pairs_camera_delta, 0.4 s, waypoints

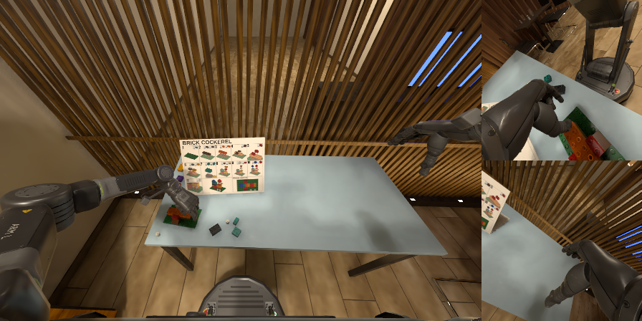R 469 -14 451, 0 70 72, 0 -72 70, 96, tips 15 -12 123, 21 106 124, 4 106 125, -13 107 122, -28 104 102. L -226 244 707, -3 75 66, -89 -32 31, 25, tips 15 -19 124, 16 -75 126, 7 -44 74, -10 -41 65, -22 -39 59. Base. Head 0 46. Camera 759, 0 -70 -72

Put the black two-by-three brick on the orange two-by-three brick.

R: position x=+1 y=+0 z=+1 rotation rx=+0.0 ry=-0.1 rz=+0.1 | L: position x=+125 y=+27 z=-1 rotation rx=-5.4 ry=+15.9 rz=+24.0 grip=-1 thumb thumb_x=+0 thumb_y=+1 thumb_z=+0 index index_x=+0 index_y=+0 index_z=+0 middle middle_x=+0 middle_y=+0 middle_z=-1 ring ring_x=+0 ring_y=+1 ring_z=+1 little little_x=+0 little_y=+0 little_z=+0 | base forward=+0 left=+0 turn_left=+0.0 | head pan=-0.1 tilt=+0.0
